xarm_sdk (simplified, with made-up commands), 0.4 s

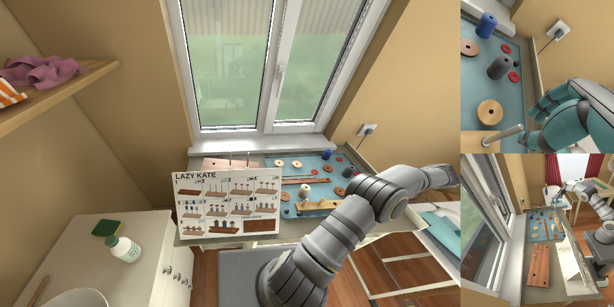R 354 -537 164, 0 0 -100, 79 -61 0, 21, tips 12 22 105, 17 56 105, 4 56 105. Base. Camera 21 152 715, 72 -5 -69, -6 -100 0
arm.set_servo_cartesian([353.6, -536.6, 164.3, 179.9, 0.2, 52.3])
arm.set_gripper_position(224)
arm.move_thumb(12.5, 22.2, 104.7)
arm.move_index(17.4, 55.6, 105.2)
arm.move_middle(3.9, 56.4, 104.9)
base.move(0.0, 0.0, 0.0)

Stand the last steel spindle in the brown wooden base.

arm.set_servo_cartesian([354.0, -536.1, 126.5, 179.9, 0.2, 52.3])
arm.move_thumb(12.3, 22.5, 104.7)
arm.move_middle(3.9, 56.5, 104.9)
